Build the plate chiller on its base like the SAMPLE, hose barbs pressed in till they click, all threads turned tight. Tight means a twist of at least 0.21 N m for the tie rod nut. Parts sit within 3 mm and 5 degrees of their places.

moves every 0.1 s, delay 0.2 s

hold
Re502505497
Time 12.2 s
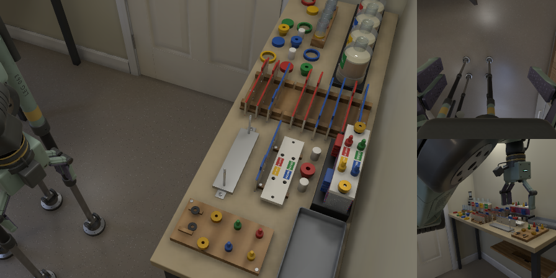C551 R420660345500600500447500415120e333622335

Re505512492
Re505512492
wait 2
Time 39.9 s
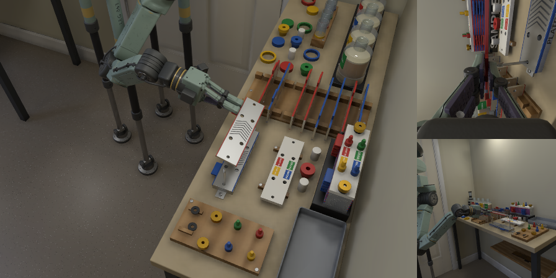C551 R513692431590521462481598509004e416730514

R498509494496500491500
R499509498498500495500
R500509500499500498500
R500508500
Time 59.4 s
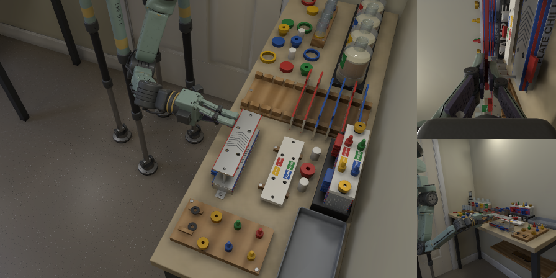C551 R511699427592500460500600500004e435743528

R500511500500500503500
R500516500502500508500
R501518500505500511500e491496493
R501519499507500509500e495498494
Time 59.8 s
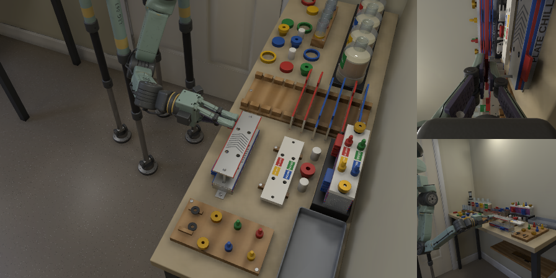C551 R511701427592502460498600501004e435743529

R501518499507499506500e496498497
R500510500e497498500
R500504501500500501510e499500501
R500502500500500501507
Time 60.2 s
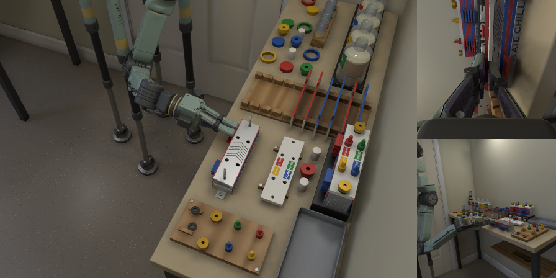C551 R511709427591516461485599506004e432742527

hold
hold
R498499501
R491497504e508503506
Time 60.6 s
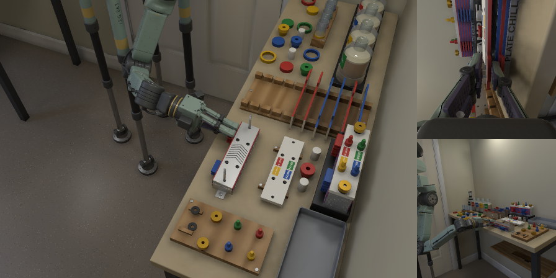C551 R511710427590518461484598507013e432741527

R485495507500500501507e512505508
R490491509503500506500e495498495
R500487511506500513500e474487478
R511483512507500517500e463476463
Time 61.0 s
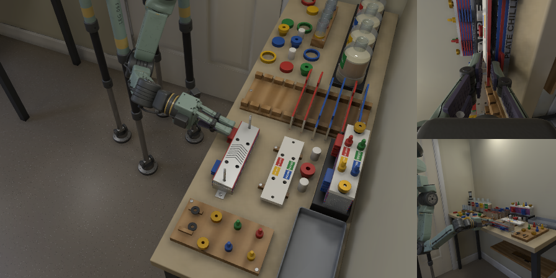C551 R507709429590518461483598507013e434742529

R517482512507500517500e463468452
R522481512507500517500e469461441
R526482511507500516500e480455433
R533484509507500517500e493449426
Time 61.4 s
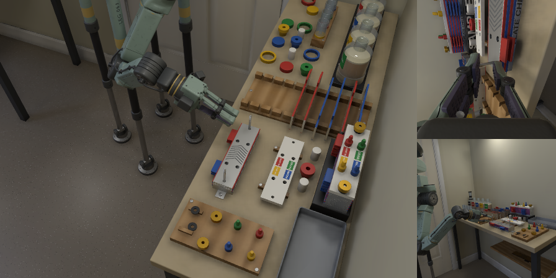C551 R511702434583542464461591517020e420733514

R537488507507500516500e509447426
R542492505507500516500e524446429
R546495504507500517500
R547498502507500517500
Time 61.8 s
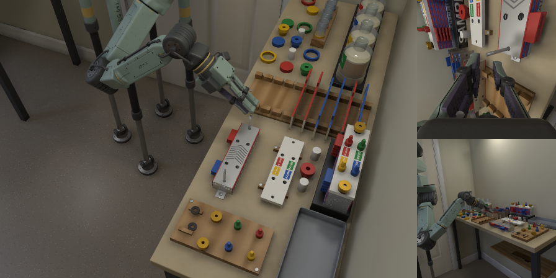C551 R524695437569566470439575526020e416710482

R545501502507500516500
R543501502507500517500e558457464
R541501502507500517500e559457472
R538500502507500516500
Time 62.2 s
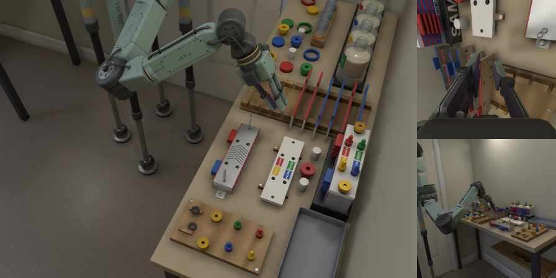C551 R544694438549585479422553533020e437688457

R536500503507499517500e558461488
R535500503507499517500e558457494
R532500503506500516500
R526503504506500515500
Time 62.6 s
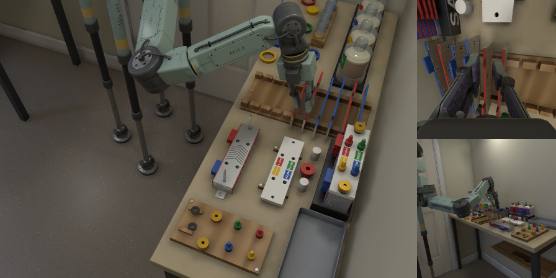C551 R562694439524596490411526538020e464670447

R521508503505500512500
R511514501502500506500
R503518500
R500513500
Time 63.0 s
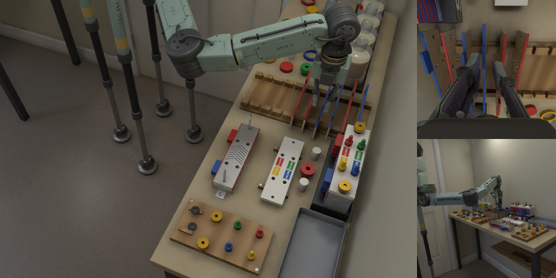C551 R574695440502600500408502539020e486660448

hold
hold
hold
R497500494500501500500e497494499
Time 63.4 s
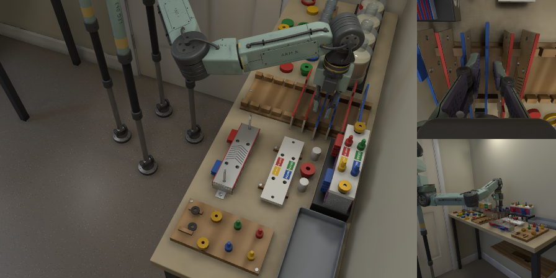C551 R575701440500600500408500539020e487662449

R495500489e492488498
R496500491e494488498
hold
hold
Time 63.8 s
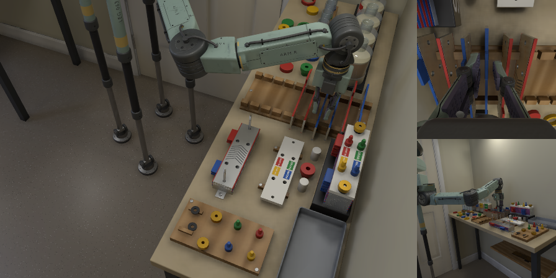C551 R574700438500600500408500540020e486660448

hold
hold
hold
R500500500500500500480
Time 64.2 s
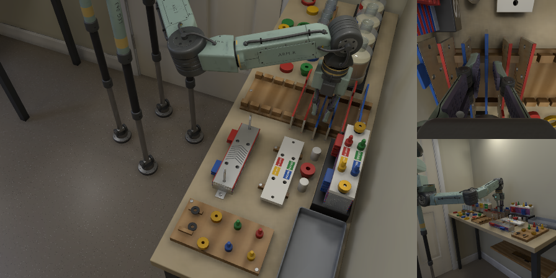C551 R573700437500600500408500540020e485659448

hold
hold
hold
hold
hold
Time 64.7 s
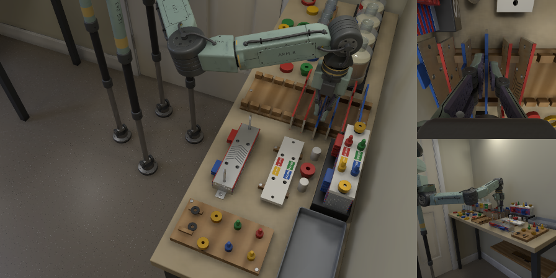C551 R573700437500600500408500540005e485659448

hold
hold
R500494500
R500484500
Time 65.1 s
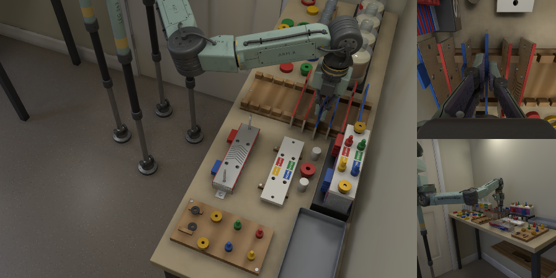C551 R573700437500600500408500540004e485659448

R497478497499500497500e489476499
R489481492497500492500
R481486486495500487500
R477491483494500484500
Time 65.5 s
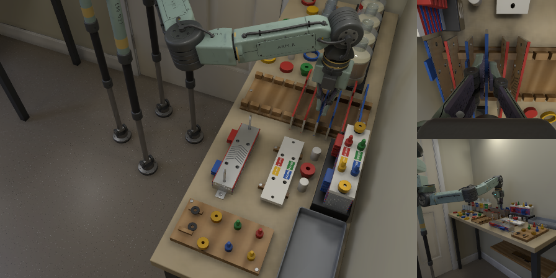C551 R572694436503600498408504539004e484654448

R476494482494500483500
R476494482493500483500
R475495482493500483500
R475495482494500483500
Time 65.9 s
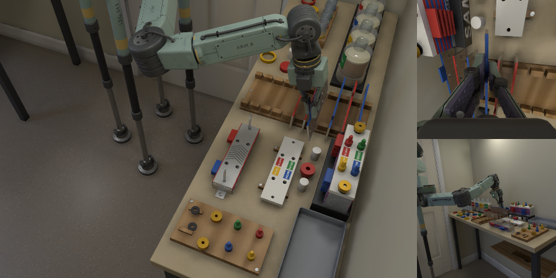C551 R562690429527595488412530538004e462657446

R474496481494500483500
R474497483493500483500
R472498485493500483500
R470501486493500483500
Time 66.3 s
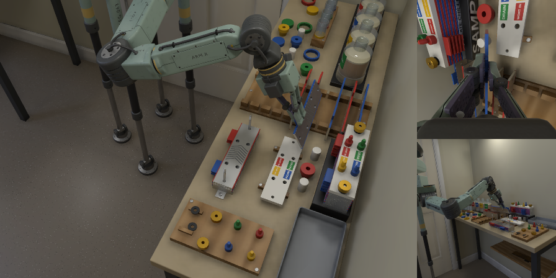C551 R551688421551583478423555533004e440669451

R467505487493500483500
R465506489493500483500e466548543
R464507489493500483500e471548548
R465507488493500483500e480547549
